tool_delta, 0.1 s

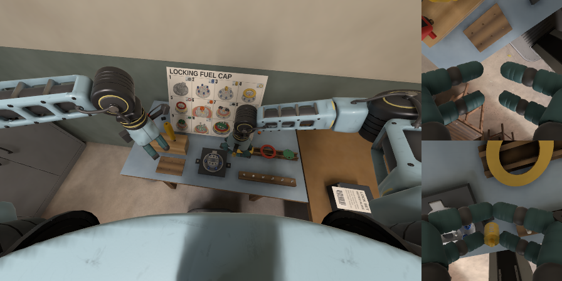R 106 563 269, 1 100 0, 92 -1 -39, 0, tips 19 -6 109, 19 8 109, -19 15 109, -19 -15 109. L -179 409 214, 0 100 1, 71 1 -71, 15, tips 19 16 109, 19 -16 109, -19 -15 109, -19 16 109. Base. Head 0 60. Camera 635, 0 87 50, 100 0 0

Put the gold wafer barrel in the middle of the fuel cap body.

R464439508501500478500t500502499i500499499m500496498r500504498 L500500500500500500501t500500500i500500500m500501500r500500500 B500500500
